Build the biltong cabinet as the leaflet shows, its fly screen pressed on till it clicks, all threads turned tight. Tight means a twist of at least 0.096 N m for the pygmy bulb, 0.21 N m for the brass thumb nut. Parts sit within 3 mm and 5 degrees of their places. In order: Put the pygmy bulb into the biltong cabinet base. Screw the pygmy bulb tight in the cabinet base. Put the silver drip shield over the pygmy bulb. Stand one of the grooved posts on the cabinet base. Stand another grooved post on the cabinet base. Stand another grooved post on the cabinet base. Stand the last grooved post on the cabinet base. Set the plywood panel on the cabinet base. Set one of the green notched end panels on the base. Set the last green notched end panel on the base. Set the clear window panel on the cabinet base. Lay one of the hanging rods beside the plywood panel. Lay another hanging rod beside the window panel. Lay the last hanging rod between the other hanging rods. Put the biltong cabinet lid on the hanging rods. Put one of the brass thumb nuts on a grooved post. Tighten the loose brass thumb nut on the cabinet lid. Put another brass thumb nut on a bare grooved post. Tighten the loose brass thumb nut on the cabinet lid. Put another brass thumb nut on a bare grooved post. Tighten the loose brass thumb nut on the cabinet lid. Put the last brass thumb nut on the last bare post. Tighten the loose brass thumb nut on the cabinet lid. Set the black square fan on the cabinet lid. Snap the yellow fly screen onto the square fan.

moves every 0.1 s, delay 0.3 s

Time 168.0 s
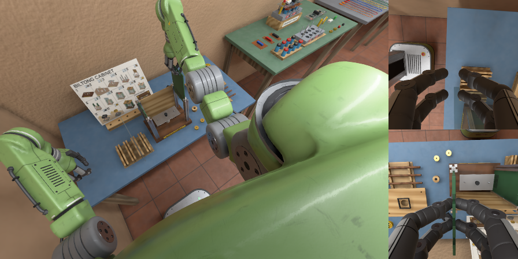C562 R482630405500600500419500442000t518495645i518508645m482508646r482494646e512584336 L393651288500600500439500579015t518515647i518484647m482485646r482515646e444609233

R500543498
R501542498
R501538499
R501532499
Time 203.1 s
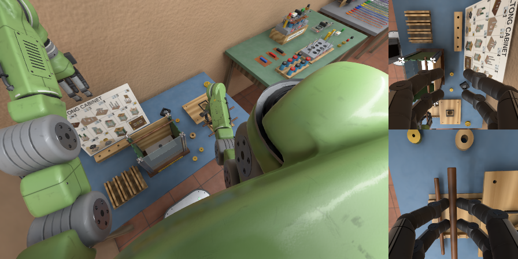C562 R530696376502600498442503582007t518488646i518511646m482511647r482488647e537632300 L403603347500600500444500583028t519522646i518478647m482478647r482522647e431566279

R462453476496501498500
R459457473
R455463470497500499500
R452469468496500498500
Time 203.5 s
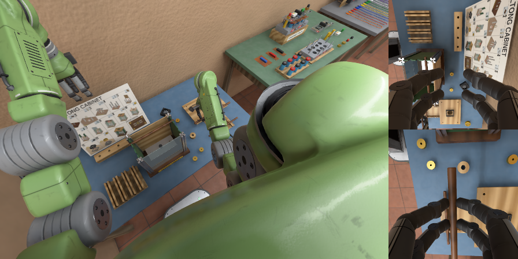C562 R516674367505600494443507582007t518488646i518511646m482511647r482488647e533627297 L403603347500600500444500583028t519522646i518478647m482478647r482522647e432566279

R450476466496500498500
R449483464496501498500
R448491463496501498500
R447496462
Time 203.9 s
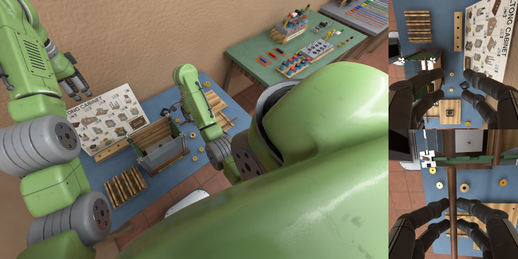C562 R497660355507599491443512581007t518488646i518511646m482511647r482488647e529618295 L403603347500600500444500583028t519522646i518478647m482478647r482522647e432566279

R447501462498500500500
R448505462
R450505464
R454504467
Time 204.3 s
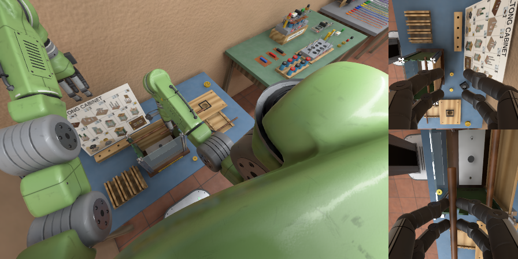C562 R476656339510599487444516581007t518488646i518511646m482511647r482488647e522611293 L403603347500600500444500583028t519522646i518478647m482478647r482522647e432566279

R462503472
R471502477
R481501484
R490500490
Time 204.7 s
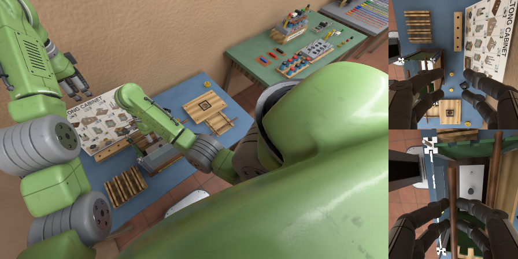C562 R456659325511598486444518581007t518488646i518511646m482511647r482488647e513613292 L403603347500600500444500583028t519522646i518478647m482478647r482522647e432566279

R496500495
hold
hold
hold
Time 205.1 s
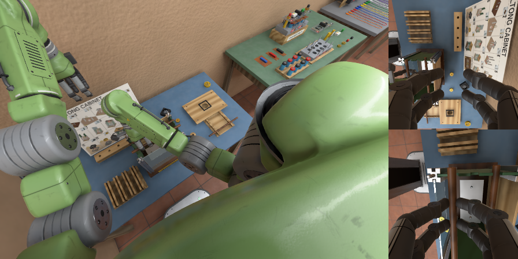C562 R448659319510598486444517581007t518488646i518511646m482511647r482488647e508614291 L403603347500600500444500583028t519522646i518478647m482478647r482522647e432566279

hold
hold
R502500499
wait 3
R504504501
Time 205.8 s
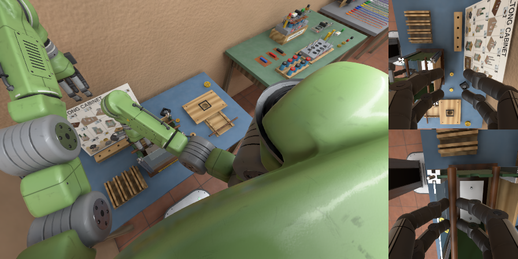C562 R448660319510598486444517581007t518488646i518511646m482511647r482488647e508615291 L403603347500600500444500583028t519522646i518478647m482478647r482522647e432566279

R506508502
R506510502500499500500e502505500
R503509501e501503500
R501508499e500502500
R499507497e499502500
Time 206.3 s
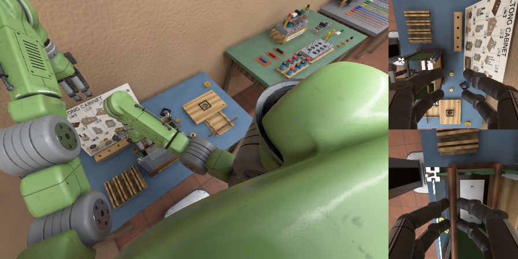C562 R449662320510598486444517581007t518488646i518511646m482511647r482488647e509616291 L403603347500600500444500583028t519522646i518478647m482478647r482522647e432566279

R498505497e498500500
R498504497e498500500
R498506498i500490496e498502500
R499508498
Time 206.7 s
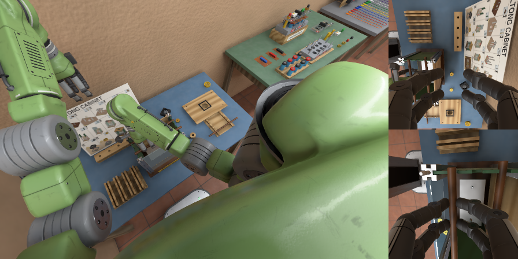C562 R450665320510598486443517581007t518488646i518511646m482511647r482488647e509617290 L403603347500600500444500583028t519522646i518478647m482478647r482522647e432566279

R500508499
R501506499
R501504499
hold
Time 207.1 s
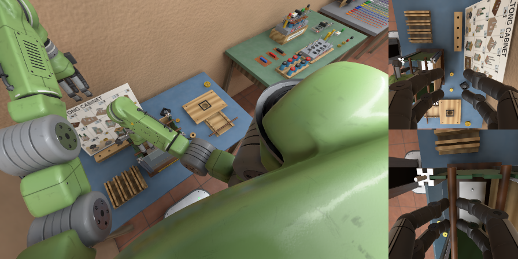C562 R449668319510598486443518580007t518488646i518511646m482511647r482488647e509618290 L403603347500600500444500583028t519522646i518478647m482478647r482522647e432566279

hold
hold
R501499499t500506498i500492497m500490496r500509496
R501498500t500502499i500497499m500497499r500503499
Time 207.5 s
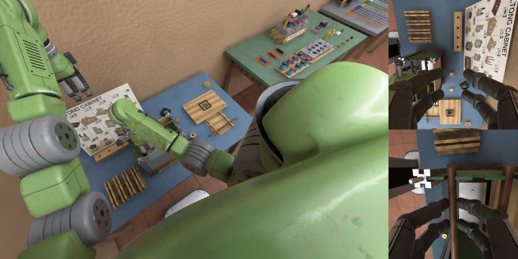C562 R448670319510598486443517581007t518488646i518511646m482511647r482488647e509619290 L403603347500600500444500583028t519522646i518478647m482478647r482522647e432566279

Rt500499500i500501500m500501500r500499500
R501497499t500499500i500501500m500501500r500499500
Rt500498500i500502500m500502500r500498500
Rt500498500i500502500m500502500r500498500
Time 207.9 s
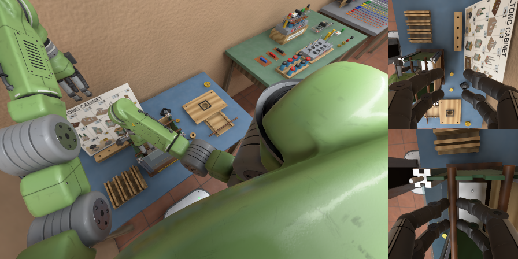C562 R449670319510598486443517580008t518488646i518512647m482512647r482488647e509619290 L403603347500600500444500583028t519522646i518478647m482478647r482522647e432566279

Rt500497500i500502500m500502500r500498500
Rt500498500i500502500m500503500r500498500
hold
hold
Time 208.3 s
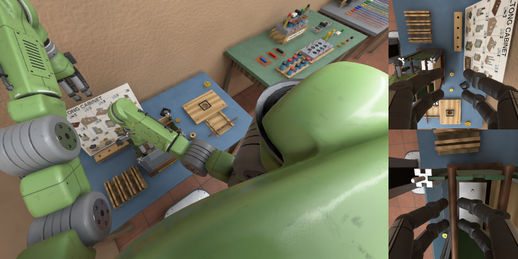C562 R449669319510598486443517580013t518485647i518514647m482514647r482485647e509619290 L403603347500600500444500583028t519522646i518478647m482478647r482522647e432566279

Ri500501500
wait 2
R500491500
R499482502
R498471504
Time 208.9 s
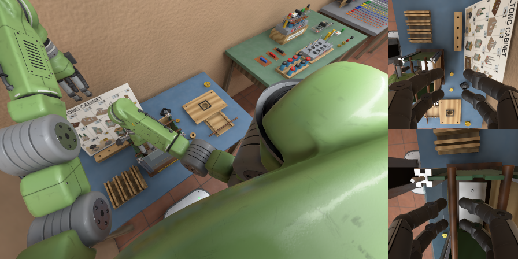C562 R449669319510598486443517581017t518484647i518516647m482517647r482484647e509619290 L403603347500600500444500583028t519522646i518478647m482478647r482522647e432566279

R498464506t500499500i500501500r500499500
R505464510
R515470516501500500500
R528480524501500501500
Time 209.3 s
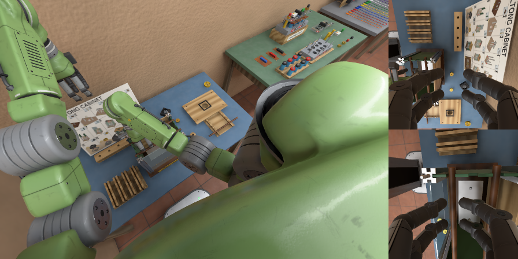C562 R448660321510599486443517581017t518484647i518516647m482517647r482484647e508614291 L403603347500600500444500583028t519522646i518478647m482478647r482522647e432566279

R540489530502500501500
R548499533502500501500
R551506534502500501500
R552513533502500501500
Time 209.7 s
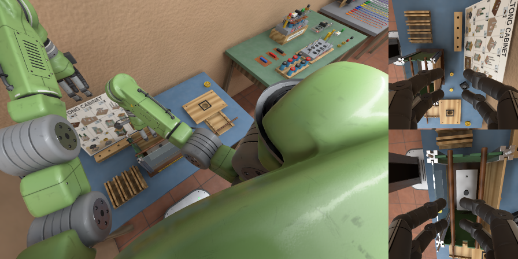C562 R456650329508599487443516581019t518483647i518517647m482517647r482483647e511605293 L403603347500600500444500583028t519522646i518478647m482478647r482522647e432566279

R551518530503500501500
R551523527503500500500
R550528524503500500500
R549533521503500501500
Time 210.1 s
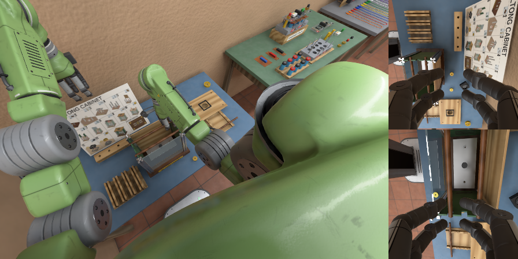C562 R476653344506599490443512581019t518483647i518517647m482517647r482483647e521607293 L403603347500600500444500583028t519522646i518478647m482478647r482522647e431566279

R548536519503500501500
R546538517503500501500
R545540516503500501500
R544542515503500501500
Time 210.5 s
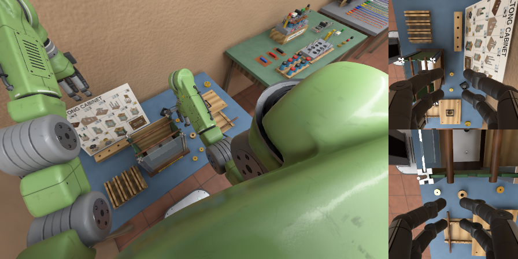C562 R497665355504600493443508582019t518483647i518517647m482517647r482483647e529616292 L403603347500600500444500583028t519522646i518478647m482478647r482522647e432566279

R543543514503500501500
R542543514503500501500
R541544514503500501500
R539541513503500501500
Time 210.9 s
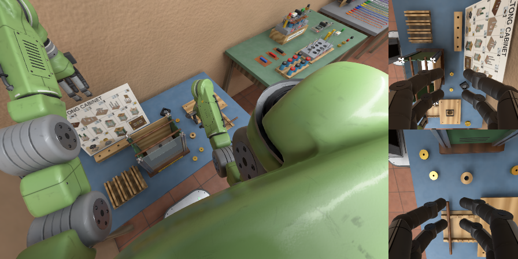C562 R516683362502600496443504582019t518483647i518517647m482517647r482483647e534625290 L403603347500600500444500583028t519522646i518478647m482478647r482522647e431566279

R535537511
R529531509502500500500
R523523507
R515515504
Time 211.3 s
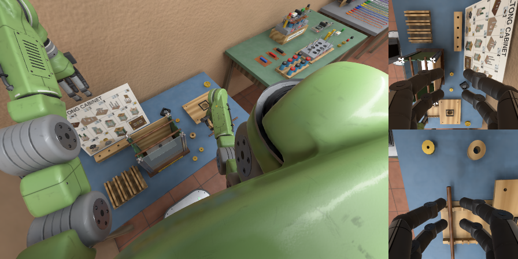C562 R533701368500600498443501582019t518483647i518517647m482517647r482483647e538630292 L403603347500600500444500583028t519522646i518478647m482478647r482522647e431566279

R509509502
hold
R501500499
hold
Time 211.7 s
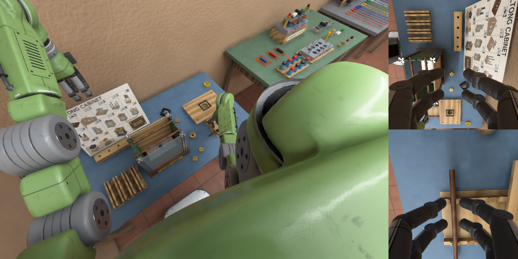C562 R542710371500600499443500582019t518483647i518517647m482517647r482483647e540632295 L403603347500600500444500583028t519522646i518478647m482478647r482522647e431566279

hold
Re499481504
hold
R499499499
Re499481504
R499499499
Re499481504
Re499481504
Re499481504
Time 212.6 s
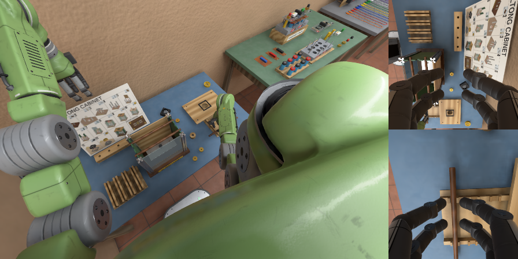C562 R542711372500600500443500582019t518483647i518517647m482517647r482483647e540632296 L403603347500600500444500583028t519522646i518478647m482478647r482522647e431566279

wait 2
R500505498
R500511499
R500516499500499500500
R500518499
R499518498
R500515499t500503500i500497500m500496500r500504500
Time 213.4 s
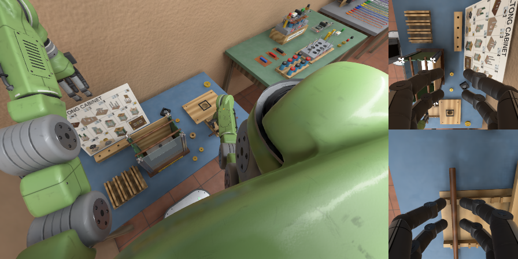C562 R542713372500600500443500582019t518483647i518517647m482517647r482483647e540633296 L403603347500600500444500583028t519522646i518478647m482478647r482522647e431566279

R500512499t500505500i500495500m500494500r500506500
R500508498t500505500i500495500m500494500
R500503498501500500500t500505500i500495500m500494500r500506500
Rt500501500i500494500m500498499r500501499
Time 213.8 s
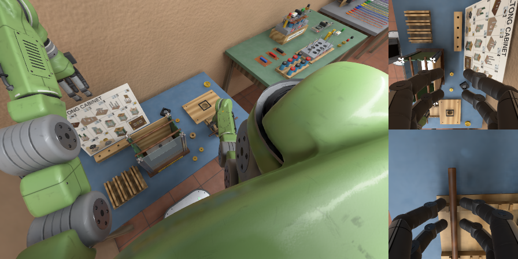C562 R542721372500600499442500581018t518483647i518517647m482516647r482484647e540634298 L403603347500600500444500583028t519522646i518478647m482478647r482522647e431566279

R499500499t500502499i500496499m500495498r500505498
Rt500506497i500492496m500489495r500510496
R500500499t500509496i500489494m500486494r500514494
hold
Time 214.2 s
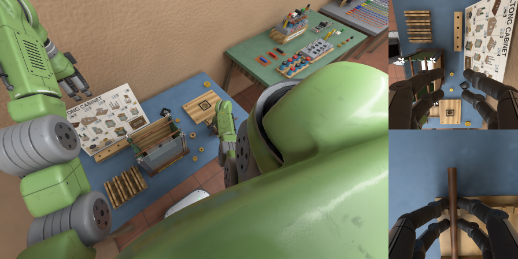C562 R542723372500600500442500581009t518488647i518513647m482513648r482488648e540634298 L403603347500600500444500583028t519522646i518478647m482478647r482522647e431566279

R500498499
R500491499
R499481499
R496467498
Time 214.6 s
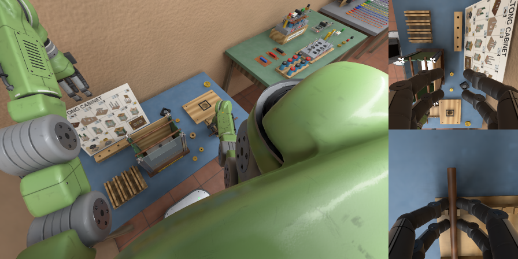C562 R542723372500600500442500581007t518488646i518511646m482511647r482488647e540634299 L403603347500600500444500583028t519522646i518478647m482478647r482522647e431566279

R492457495
R485448493
R478442491
R472442490
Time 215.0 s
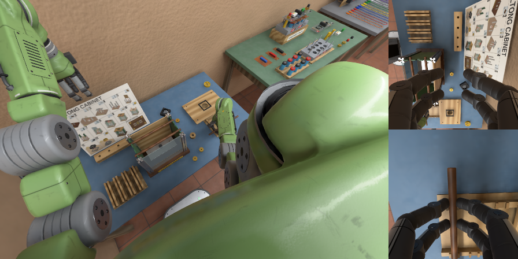C562 R541716371500600500442499581007t518488646i518511646m482511647r482488647e540634296 L403603347500600500444500583028t519522646i518478647m482478647r482522647e431566279

R468444489
R463447487
R460449486
R456453484
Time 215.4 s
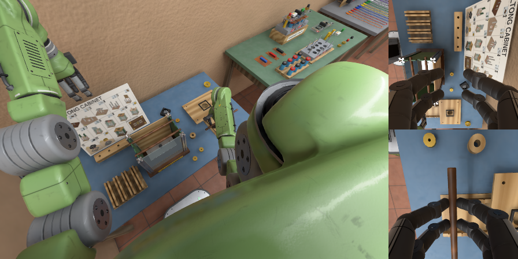C562 R533693368500600501442499581007t518488646i518511646m482511647r482488647e538630290 L403603347500600500444500583028t519522646i518478647m482478647r482522647e431566279

R453457482499501500500
R450463480
R447469477
R444476475
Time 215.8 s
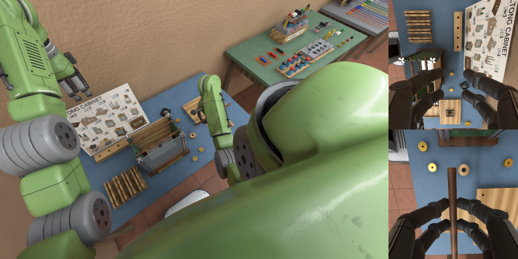C562 R517672363500600501442499581007t518488646i518511646m482511647r482488647e535625288 L403603347500600500444500583028t519522646i518478647m482478647r482522647e431566279

R443483473
R442490472
R441495470
R442500469
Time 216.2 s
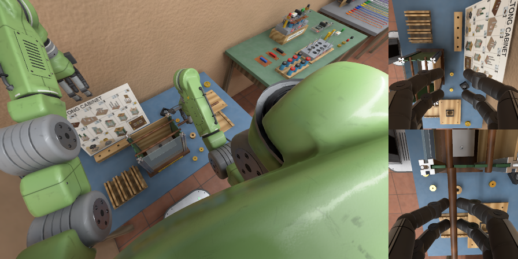C562 R495658354500600501443500582007t518488646i518511646m482511647r482488647e530619289 L403603347500600500444500583028t519522646i518478647m482478647r482522647e432566279

R443504469
R446506470
R451505471
R460504475
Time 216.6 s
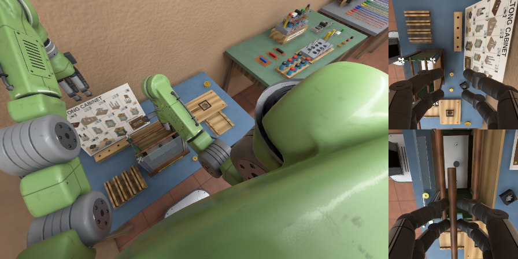C562 R470656341501600500443500582007t518488646i518511646m482511647r482488647e522619290 L403603347500600500444500583028t519522646i518478647m482478647r482522647e432566279

R469503481
R479502487500501501500
R488500492
R495500496
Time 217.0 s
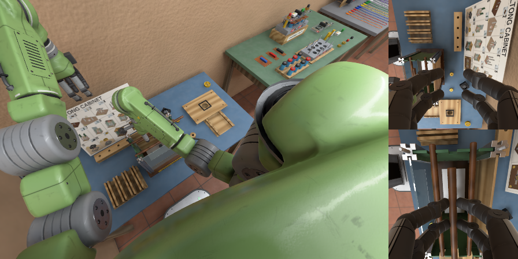C562 R450659330501600500443500582007t518488646i518511646m482511647r482488647e512621291 L403603347500600500444500583028t519522646i518478647m482478647r482522647e432566279

R499499498
hold
R501499499500500501500
Re503484499
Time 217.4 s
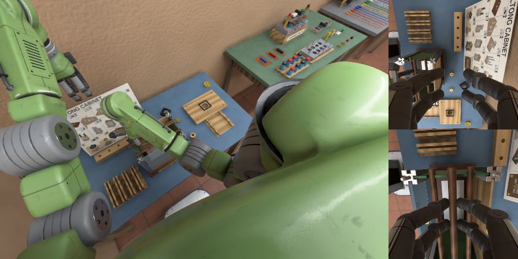C562 R443659326500600500443500582007t518488646i518511646m482511647r482488647e508622291 L403603347500600500444500583028t519522646i518478647m482478647r482522647e432566279

hold
hold
hold
R502500499
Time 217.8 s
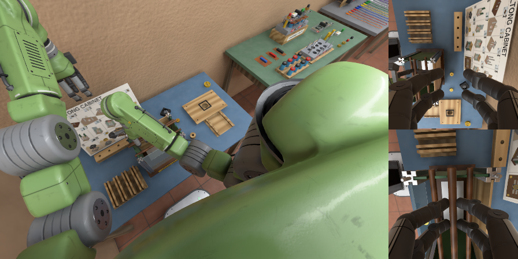C562 R443659326499600500443500582007t518488646i518511646m482511647r482488647e508622290 L403603347500600500444500583028t519522646i518478647m482478647r482522647e432566279

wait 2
Re502483500
Re502483500
hold
R503502500
R505506502500499500500
R506510502
R504510501
R502509500
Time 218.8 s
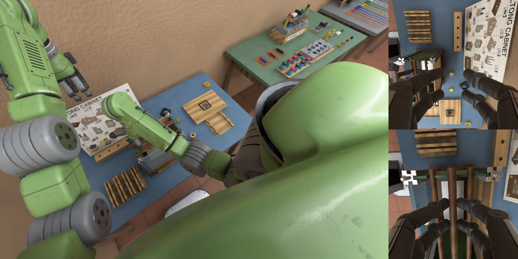C562 R444660326499600500443500582007t518488646i518511646m482511647r482488647e508622290 L403603347500600500444500583028t519522646i518478647m482478647r482522647e432566279

R500506499
R499505498
R497505497
R497505497
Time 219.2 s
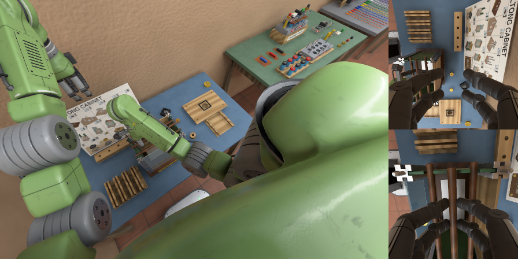C562 R445664327499600500443500582007t518488646i518511646m482511647r482488647e509625290 L403603347500600500444500583028t519522646i518478647m482478647r482522647e432566279

R499507497
R500508498
R501508499
R501505500
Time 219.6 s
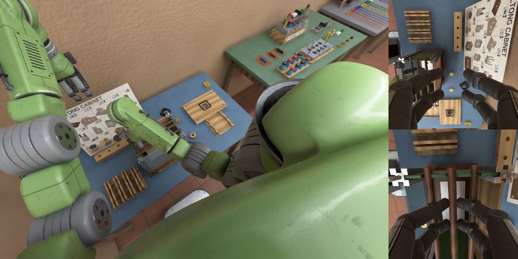C562 R444667326500600500443500582007t518488646i518511646m482511647r482488647e509626290 L403603347500600500444500583028t519522646i518478647m482478647r482522647e432566279

hold
hold
Rt500506497i500492497m500490496r500510496
R501498499t500502499i500497499m500497499r500503499
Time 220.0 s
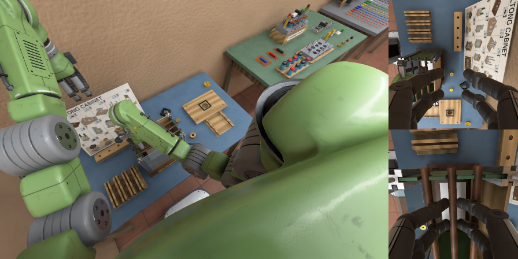C562 R444670326500600500443500582007t518488646i518511646m482511647r482488647e509628290 L403603347500600500444500583028t519522646i518478647m482478647r482522647e432566279

Rt500499500i500501500m500501500r500499500
R500498499t500499500i500501500m500501500r500499500
R500498499t500498500i500502500m500502500r500498500
Rt500498500i500502500m500502500r500498500
Rt500497500i500502500m500502500r500498500
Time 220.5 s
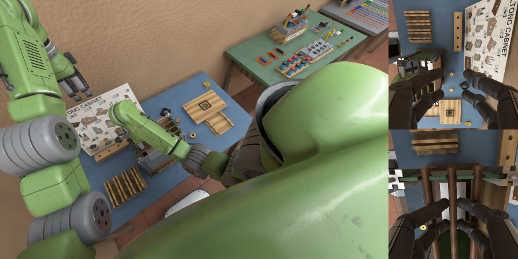C562 R444670326500600500443500582009t518487646i518512646m482513647r482487647e510628290 L403603347500600500444500583028t519522646i518478647m482478647r482522647e432566279

Rt500499500i500502500m500503500r500498500
Rt500499500
hold
hold
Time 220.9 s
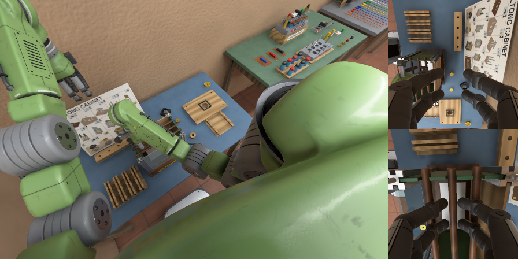C562 R444669326499600500443500582015t518484646i518515647m482515647r482485647e509628290 L403603347500600500444500583028t519522646i518478647m482478647r482522647e432566279

hold
R501491499
R501481499
R501470500
R502463500500499499500t500497500i500503500m500502499r500497499
R505464502500493499500t500492500i500509500m500508499r500492499
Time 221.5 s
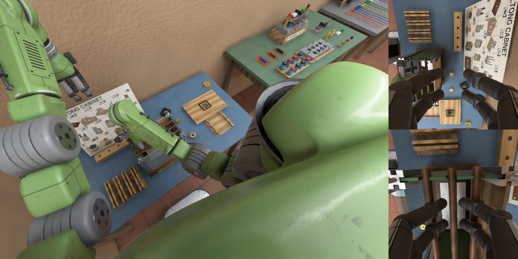C562 R444668326499600500443500582016t518484646i518516647m482517647r482484647e509627290 L403603347500600500444500583028t519522646i518478647m482478647r482522647e432566279

R509472505500487500500t500487500i500514500m500513500r500486500
R514479509500483500500t500484500i500517500m500517500r500483500
R519484514500481499500t500483500i500518500m500518500r500482500
R523489517500478499500t500482500i500518500m500518500r500481500
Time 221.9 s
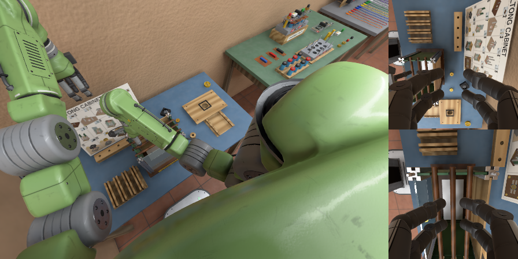C562 R445654326500600500439500580023t518481646i518519647m482519646r482481646e508619291 L403603347500600500444500583028t519522646i518478647m482478647r482522647e432566279

R527493520500475500500t500487500i500514500m500514500r500486500
R531497523500471500500
R535502526500468499500
R539508531500463499500
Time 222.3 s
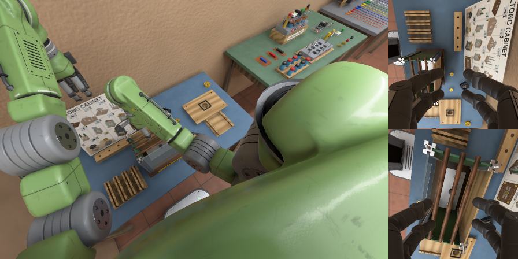C562 R452647332500600500420500560064t518460647i518539647m482539647r482461647e512612292 L403603347500600500444500583028t519522646i518478647m482478647r482522647e432566279

R542513534500459500500
R543517535500457500500
R543521534501457499500
R542525533501457499500
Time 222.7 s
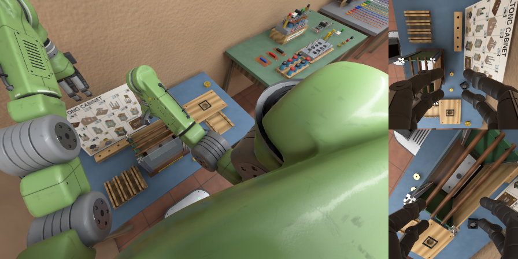C562 R466648344500600500401500516079t518453647i518547647m482547647r482453647e519610293 L403603347500600500444500583028t519522646i518478647m482478647r482522647e432566279

R539529532500457500500
R536532531501457500500
R533535529501458500500
R529536525501461500500
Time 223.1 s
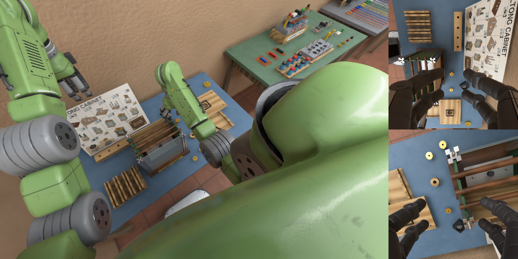C562 R484657359500600499411500455079t518453647i518548647m482548647r482453647e525611296 L403603347500600500444500583028t519522646i518478647m482478647r482522647e432566279

R525535522501463500500
R521533519502467500500
R518530518502471500500
R517530518501471500500
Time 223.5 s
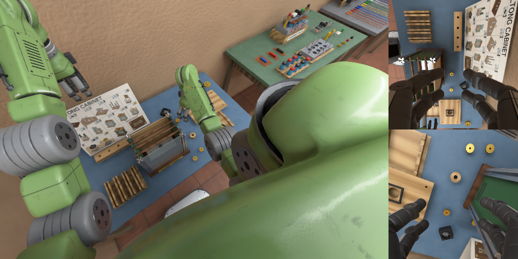C562 R498672372500600499453499412079t518452647i518548647m482548647r482453647e528613301 L403603347500600500444500583028t519522646i518478647m482478647r482522647e432566279

R518531519501469500500
R519532520501469500500
R519531520501469500500
R517527518502471500500
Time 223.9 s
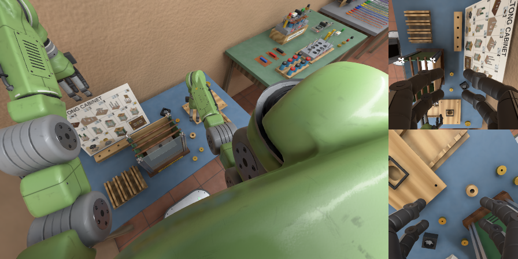C562 R506686381500600499497499400079t518452647i518548647m482548647r482453647e529616307 L403603347500600500444500583028t519522646i518478647m482478647r482522647e432566279

R514522515502475500500
R510516510501483499500
R506509506501490499500
R502503502501495500500
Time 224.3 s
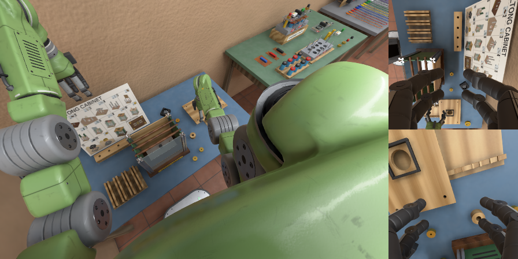C562 R514699389500600499541499409079t518452647i518548647m482548647r482453647e530617316 L403603347500600500444500583028t519522646i518478647m482478647r482522647e432566279

hold
hold
hold
hold
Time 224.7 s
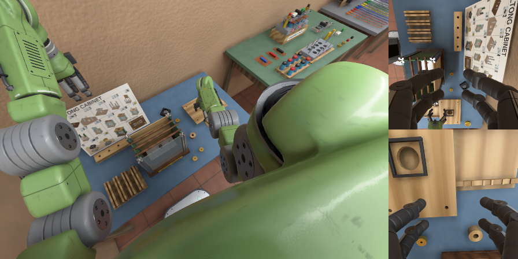C562 R518704393500600500557500417079t518452647i518548647m482548647r482453647e531616320 L403603347500600500444500583028t519522646i518478647m482478647r482522647e432566279

hold
hold
R499498498
hold
R499499498
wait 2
